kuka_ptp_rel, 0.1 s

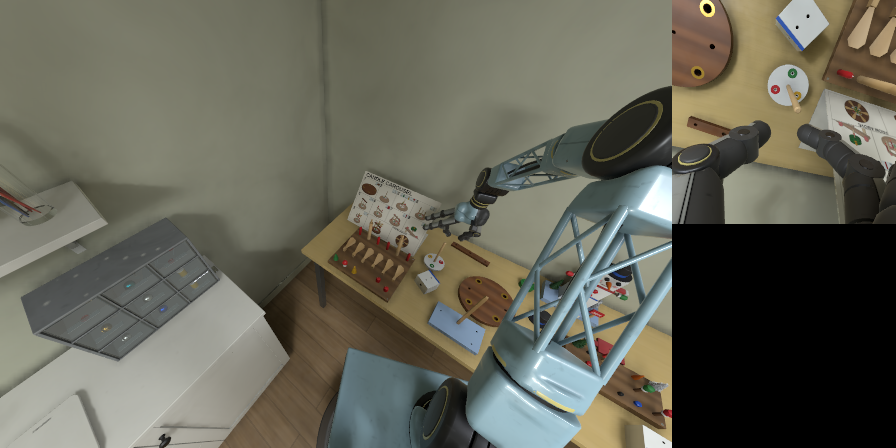R joints 22 38 16 100 -9 43 -84, 731 -110 1036, 1 6 -100, 15 99 6, 28, tips 0 -26 176, 30 125 157, 0 25 178, -30 125 157. Torso joints 608. Base. Camera 17 223 1759, 66 17 -73, 25 -97 0

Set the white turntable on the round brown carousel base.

PTP_REL {A1 -0.81, A2 0.56, A3 -0.22, A4 0.46, A5 -0.19, A6 -1.04, A7 0.80}
